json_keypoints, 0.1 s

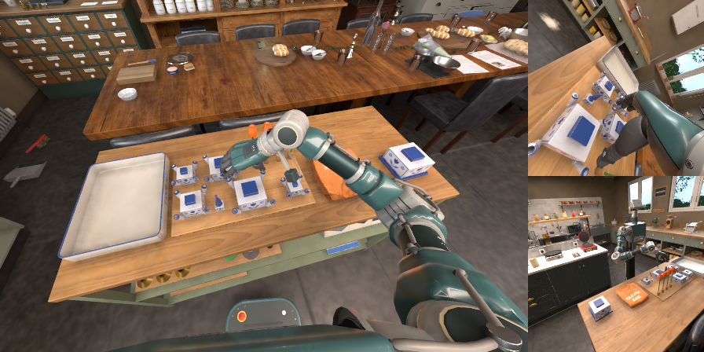R 488 27 171, 31 11 -94, -18 98 5, 96, tips 15 -12 123, 21 106 124, 4 106 125, -12 107 122, -28 104 102. Base. Camera 127 -9 641, 59 -4 -81, -7 -100 0
{"arm": {"points": [450.4, 13.7, 284.1, 497.8, -30.5, 167.6, 477.3, 83.6, 173.8], "thumb": [15.1, -12.1, 123.1], "index": [21.1, 105.7, 124.2], "middle": [4.0, 106.3, 125.3], "ring": [-12.5, 106.7, 121.6], "little": [-28.1, 104.4, 102.2]}, "base": [0.0, 0.0, 0.000]}

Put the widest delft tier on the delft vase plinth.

{"arm": {"points": [451.3, 13.3, 286.8, 495.3, -33.6, 170.1, 475.0, 80.5, 174.2], "thumb": [14.9, -12.0, 123.1], "index": [21.1, 105.6, 124.3], "middle": [3.9, 106.3, 125.3], "ring": [-12.6, 106.7, 121.6]}, "base": [0.1, -0.2, 0.000]}
